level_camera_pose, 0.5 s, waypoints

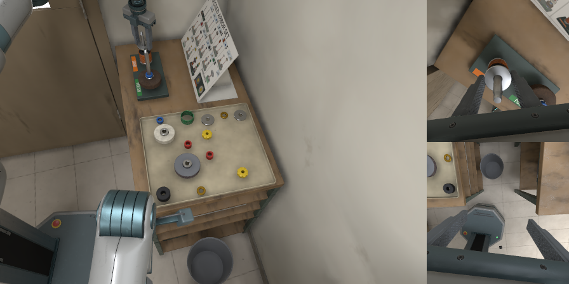R -91 678 122, 0 100 0, 7 0 -100, 128. L -240 889 1032, 0 100 0, 88 0 -47, 56. Base. Camera 1020, 7 85 51, 100 -8 0
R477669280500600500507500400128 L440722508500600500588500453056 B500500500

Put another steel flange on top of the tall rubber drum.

L440729508500600500588500452048
